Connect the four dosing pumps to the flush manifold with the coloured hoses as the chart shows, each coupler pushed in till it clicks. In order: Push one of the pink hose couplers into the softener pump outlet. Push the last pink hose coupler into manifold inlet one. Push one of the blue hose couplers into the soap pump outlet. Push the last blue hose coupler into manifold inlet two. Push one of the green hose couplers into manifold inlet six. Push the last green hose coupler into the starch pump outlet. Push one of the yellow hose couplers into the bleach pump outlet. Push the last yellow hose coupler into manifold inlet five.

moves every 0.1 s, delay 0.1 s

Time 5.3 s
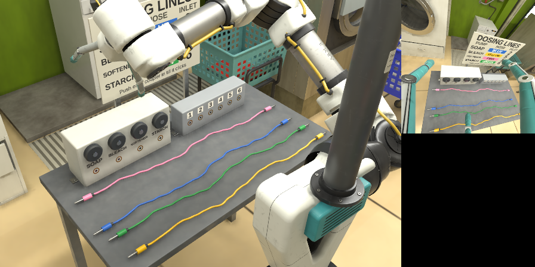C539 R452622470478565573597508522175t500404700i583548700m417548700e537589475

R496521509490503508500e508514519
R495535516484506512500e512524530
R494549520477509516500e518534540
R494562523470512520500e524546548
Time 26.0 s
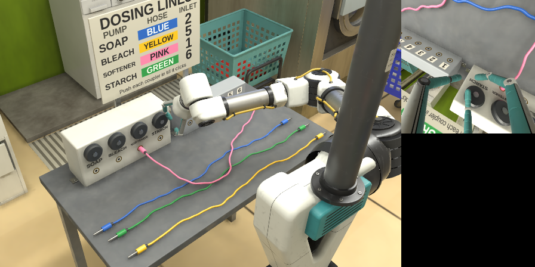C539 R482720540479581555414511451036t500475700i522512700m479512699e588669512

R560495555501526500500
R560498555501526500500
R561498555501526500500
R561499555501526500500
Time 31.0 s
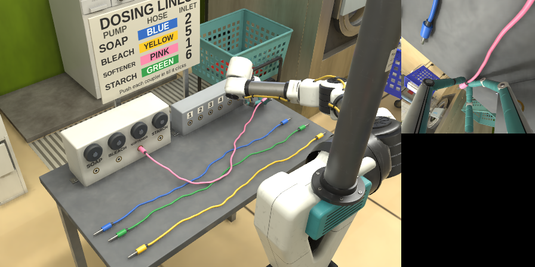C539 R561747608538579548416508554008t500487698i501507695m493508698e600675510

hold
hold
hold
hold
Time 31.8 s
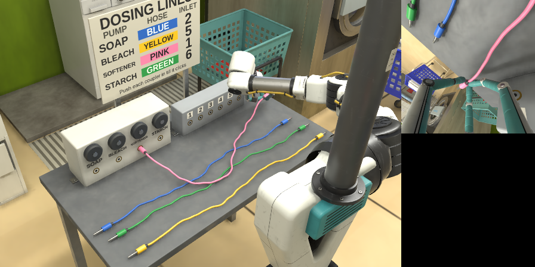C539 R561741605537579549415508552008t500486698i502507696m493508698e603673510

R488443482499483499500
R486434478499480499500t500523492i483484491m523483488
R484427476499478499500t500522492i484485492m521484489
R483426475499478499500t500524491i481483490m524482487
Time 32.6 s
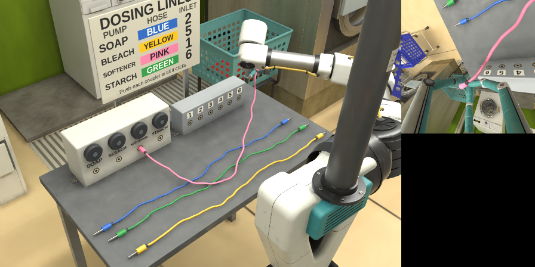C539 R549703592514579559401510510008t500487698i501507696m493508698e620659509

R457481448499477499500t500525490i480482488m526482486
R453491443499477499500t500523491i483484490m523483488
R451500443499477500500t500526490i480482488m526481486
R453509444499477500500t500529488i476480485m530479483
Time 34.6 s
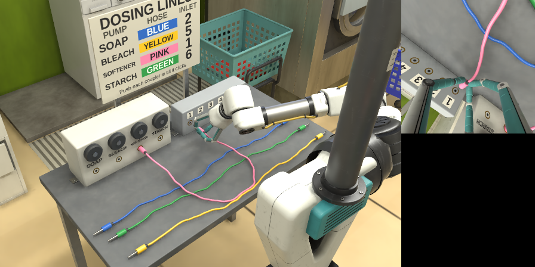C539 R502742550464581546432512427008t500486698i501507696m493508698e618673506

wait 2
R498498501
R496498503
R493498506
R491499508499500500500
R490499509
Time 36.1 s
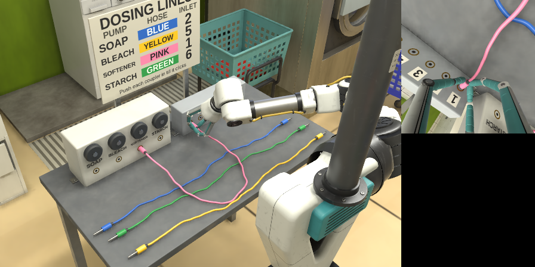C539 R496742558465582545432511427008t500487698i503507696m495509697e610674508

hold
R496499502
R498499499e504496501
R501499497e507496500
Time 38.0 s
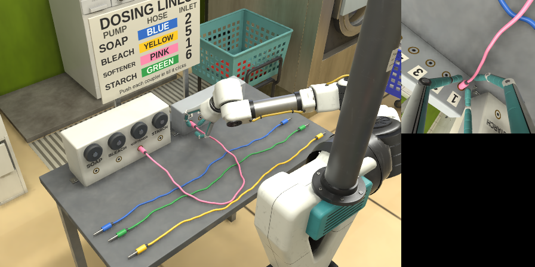C539 R495742558464582546433511427033t500477700i521511700m480511700e611673509

Ri498500500
hold
R500497498
R501494497
R503488494
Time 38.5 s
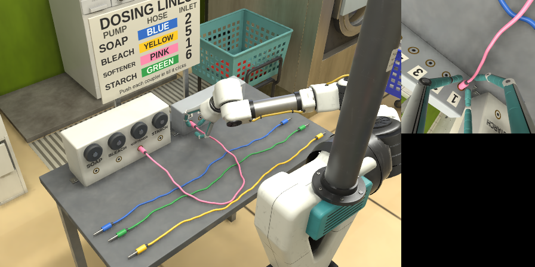C539 R495742558464582545433511427032t500478700i519511700m481511700e610673509

R504481490
R503474484500497500500t500497500i502501500m498501500
R499467475500494500500
R492462465500489500500t500498500
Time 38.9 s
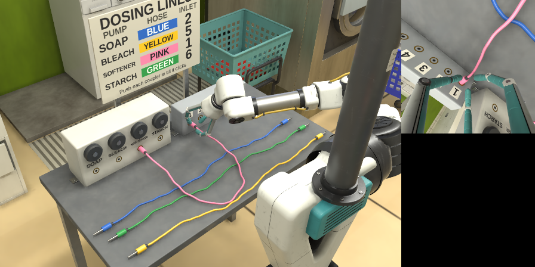C539 R496736555464582545434511426034t500476700i520511700m480512700e612671509

R482460455499483500500
R472463447499478500500
R465467441499475500500
R461473436499473500500
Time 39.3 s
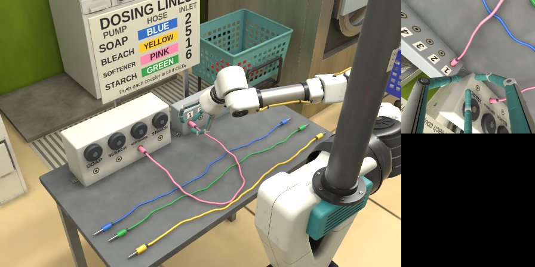C539 R490724540456582537448511415036t500475700i521512700m479512700e614667510

R458479434499472501500e480491506
R457486432499472501500
R456492431499472501500
R455496431499472500500
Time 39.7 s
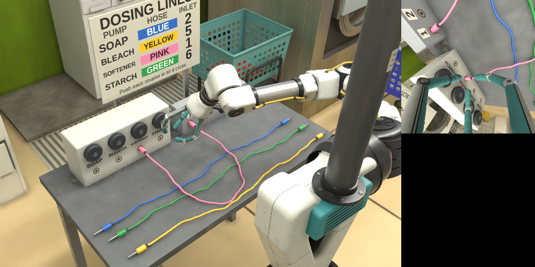C539 R476718519446581522476510403036t500475700i521512700m479512700e607664512

R455498431499472500500
R454499431499472501500
R455502431499472501500
R456508433499472501500
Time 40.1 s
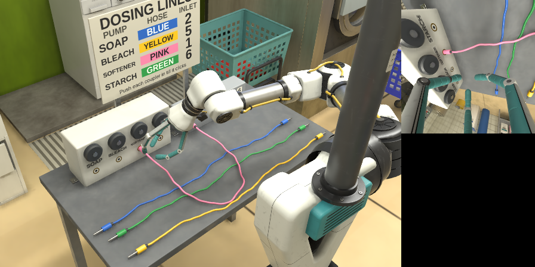C539 R461718496442581503507509401036t500475700i521512700m479512700e594664513

R457516436499472501500e454504496
R459527440499472501500
R461537443499472501500
R465543449499474501500
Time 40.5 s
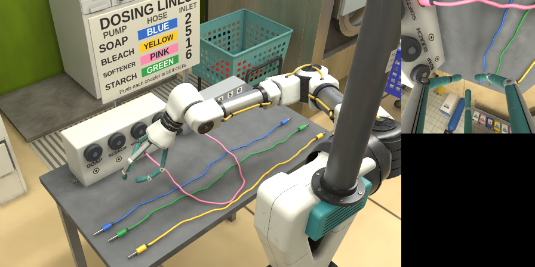C539 R448724474444581485537508408036t500475700i521512700m479512700e578666512

R470544455500476501500
R476537464500481501500
R482528473500486501500
R489518482500491500500
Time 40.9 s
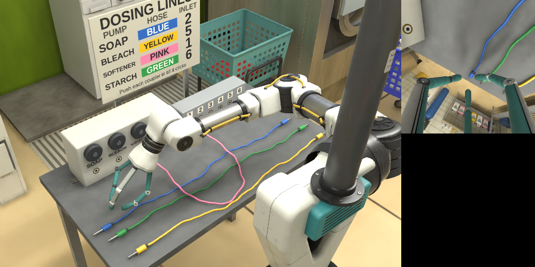C539 R439737460449581470559508420036t500475700i521512700m479512700e565671507

R494509490500495500500
hold
hold
hold
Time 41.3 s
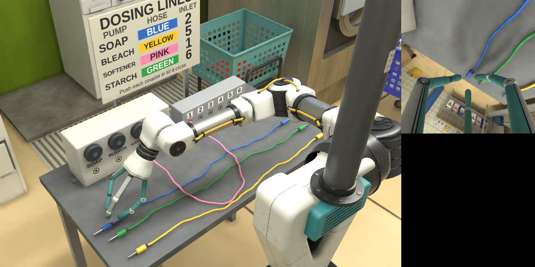C539 R437741457451581467564508424036t500475700i521512700m479512700e560673505

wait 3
R500500499
hold
hold
R498504498
R497509496
R495516494500499501500
R493521492
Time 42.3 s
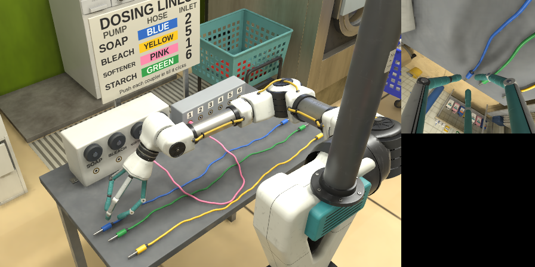C539 R436742456451581467564508424036t500475700i521512700m479512700e560674505

R493521492
R494518493t500503500i497498500m503498500
R496514496t500505500i495497500m505497500
R498514497t500505500m505497500
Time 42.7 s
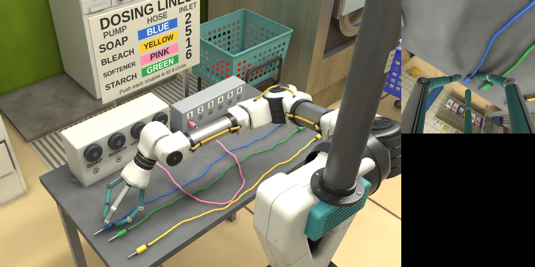C539 R434748454450580466565508424035t500476700i521512700m479512700e558678503

R499514498t500505500i496498500m505497500
R500514498500499500500t500505500i498498501m505497500
R499512498t500505500i501499502m505497500
Rt500501500i508502503m505497500
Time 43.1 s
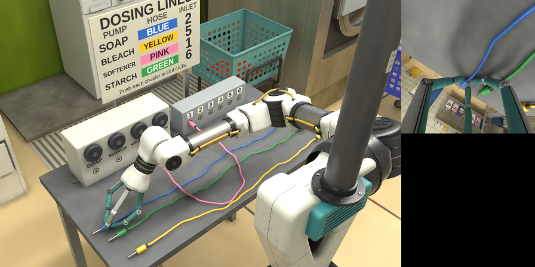C539 R434752454450580466565509424015t500482700i506506696m486508700e558680502

Rm505497500
Rt500507497i502496501m508495496
Rt500519493i488489495m521488490
R500506498t500530488i476482488m532481482
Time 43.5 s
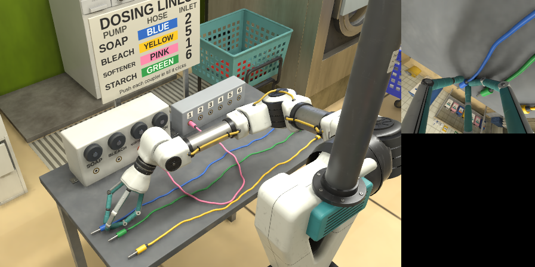C539 R434752454450580466565509425011t500483700i503506695m490506700e557680501

R500498497t500532487i474480485m533479481
R501489497t500530488
R501477497m534479480
R500468499t500527489i479482487m530481483
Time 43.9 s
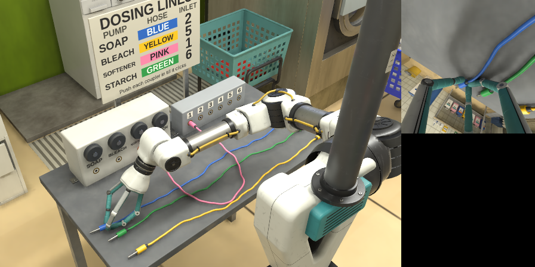C539 R434752454450580466565509425008t500485698i500506696m492506699e557680501

R500473499t500521493i485486492m524485488
hold
R500493498
hold
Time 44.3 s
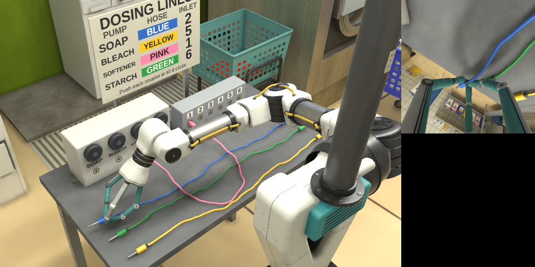C539 R434744454450580466565508425008t500485698i501506696m492506699e558676503

hold
hold
R500498500501503500500
R500497501501506500500
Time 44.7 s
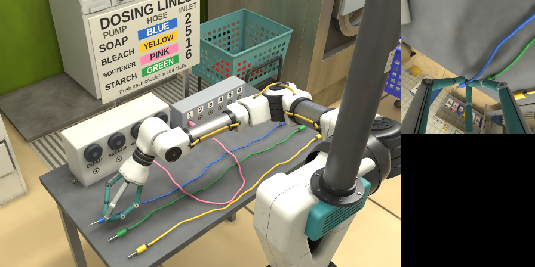C539 R434744454450580466565508425008t500485699i501506696m492506699e558676503

R501494504501512500500
R501492507501517500500
R501490510501523500500
R500489511501527501500
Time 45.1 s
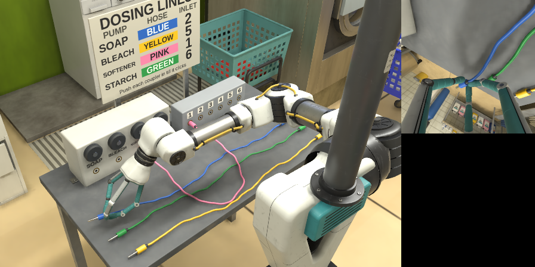C539 R434742456447580474555509417008t500485699i501506696m492507699e559677503

R500490512501530501500
R499492514501531501500
R499495515501531501500
R498497516501532501500
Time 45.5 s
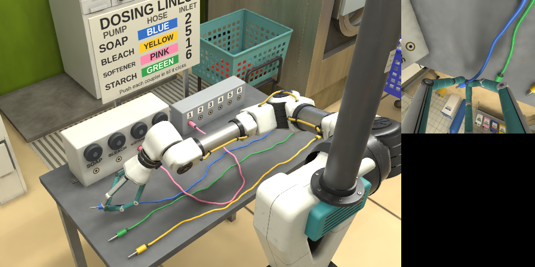C539 R433740462441580493525510404008t500485699i501506696m492507699e561682502

R498498516501532501500
R498498517502532501500
R498499516502531501500
R498499517502531501500
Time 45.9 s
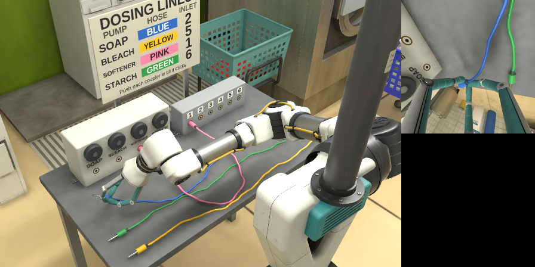C539 R433739470442580514491511401008t500485699i501506696m492507699e558688498

R497499517501531501500t500523492i483484490m525483487
R497499517501531500500t500521492i484485491m523484487e475507482
R495501517501529500500m523484488
R493503518502525500500
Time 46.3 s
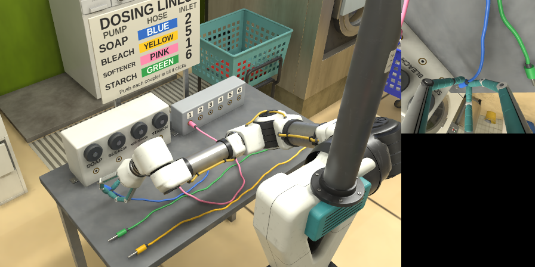C539 R432739477449579534458511410008t500485698i501506696m492507699e551692492

R490505518502519500500
R489506518501513500500
R490505514
R492504510
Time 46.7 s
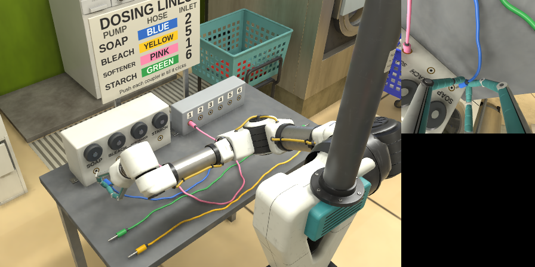C539 R430741484458579544441513421008t500485698i501506696m492507699e544693487

R495502506
R497501502501501500500
hold
hold
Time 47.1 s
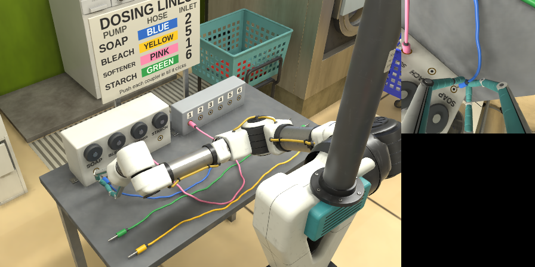C539 R428742486458579545439513422008t500485698i501506696m492507699e543693486

hold
R498499501
R496498503499500500500
R493498506
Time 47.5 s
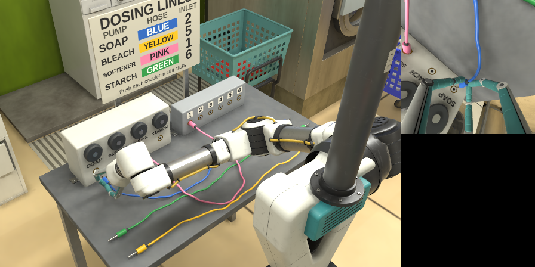C539 R428742486459579546439513422008t500485698i501506696m492507699e543693486

R491497508499501499500
R490498509
R490498510
R489499511
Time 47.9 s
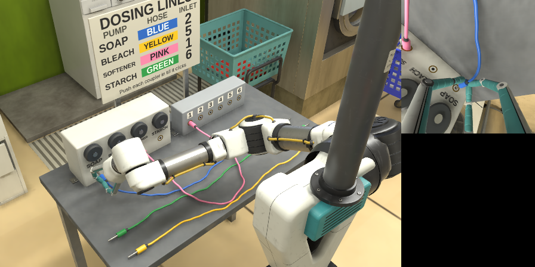C539 R425742489460580545438513422008t500485698i501506696m492507699e541692486

R488499513
R487499514
R487498515t500523492i482484490m525483487
R488499514t500526490i479482488m528481484
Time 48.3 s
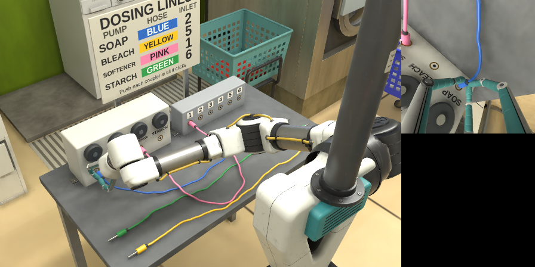C539 R422742493460580545438513422008t500485698i501506696m493507699e539690485

R488499514t500528489i475480485m531479482
R490500512t500530488i473479484m532478481
hold
R497499503
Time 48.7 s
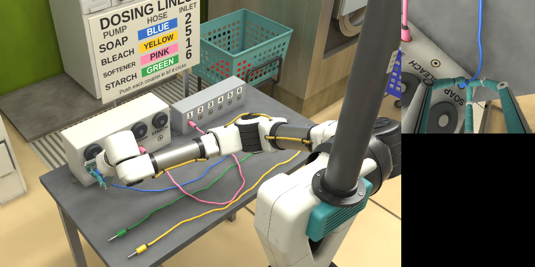C539 R420742495460580545438513422007t500486698i502506696m494507698e537689485

R499499500
R501499498
R503499496
R503499495
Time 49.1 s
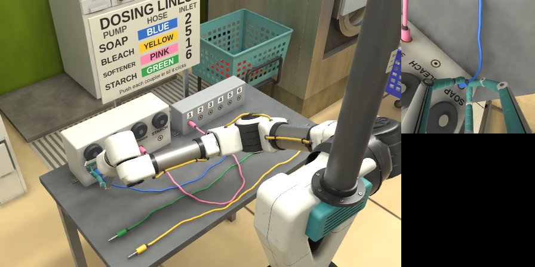C539 R420742495460580545438513422007t500486698i501506696m494507699e537689485

hold
Rt500522492i482484490m524483487
Rt500524491i481483489m526482485
Rt500527489i478481486m529480482
Rt500530488i474480484m533478480
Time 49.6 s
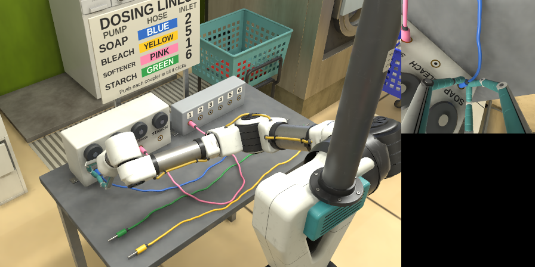C539 R420742495460580545438513422007t500485698i501506696m493507699e538690485

Rt500527489i478482486m529480482
Rt500514495i493490495m513489492
Rt500498500i511501502m495500499
Rt500493501i518505503m488504500
Rt500493501i521506504m487505501
Rt500494501
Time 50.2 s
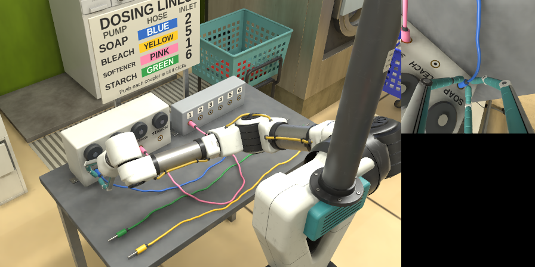C539 R421742494460580545438513422022t500481699i513509698m486509698e538690485

Rt500498501i503501501m497501501
Rm501500500
R500499499t500501500i498499500
hold
R501497498
R502494497i499500500
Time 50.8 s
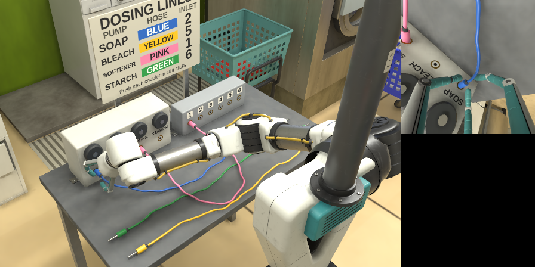C539 R421742494460580545438513422032t500478700i520511700m481511699e538690485

R505487495
R509479493500501500500
R517472495500503500500t500498500i502501500m498501500e506491510
R528468500500507500500e511491514
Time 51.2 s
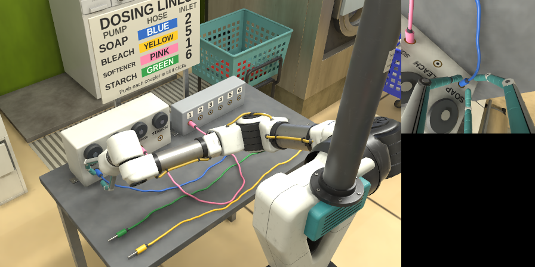C539 R422739493460580545438513422032t500478700i519511700m481511699e539689486

R540467509500512500500
R553468519500517500500
R561470528501521500500
R567472534501524500500
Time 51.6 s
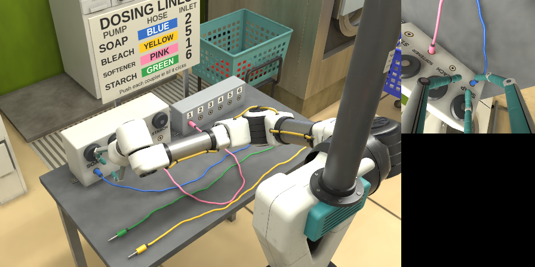C539 R434729496464580549430512430036t500476700i521512700m479512699e544687491

R570475538501525500500
R572479539501526500500
R573484540500526500500
R573489540500526500500e541496518
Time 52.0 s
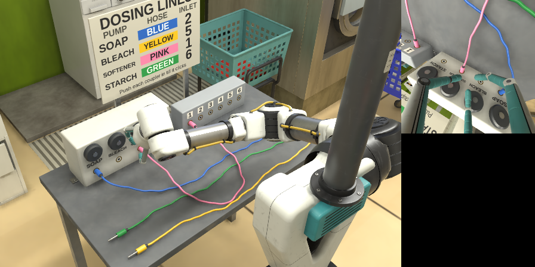C539 R457721509477579557414512450036t500476700i521512700m479512699e555688497

R573493541501526500500e546479525
R574496541501526500500e551462531
R574497542501526500500e553449532
R574499542500526500500e554443529
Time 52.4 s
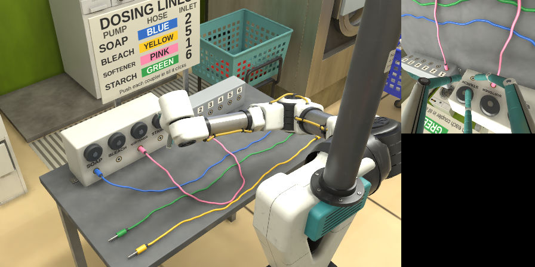C539 R481718523494579561404511476036t500476700i521512700m479512699e570684504

R574499542500526500500e554439524
R575499542499526500500e553439518
R575498542499526500500e550440512
R575498542499526500500e550448506
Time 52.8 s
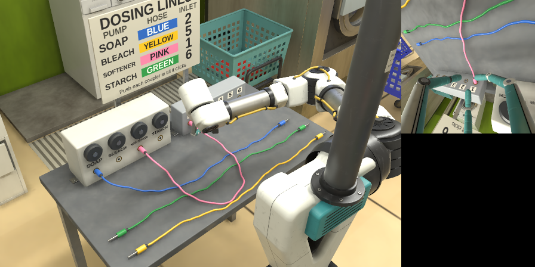C539 R506718537511578561401511504036t500476700i521512700m479512699e587665512

R574500542500526501500e548465501
R573505542500525501500e546483497
R572512542500525500500e541497495
R570520541500525500500e535504494
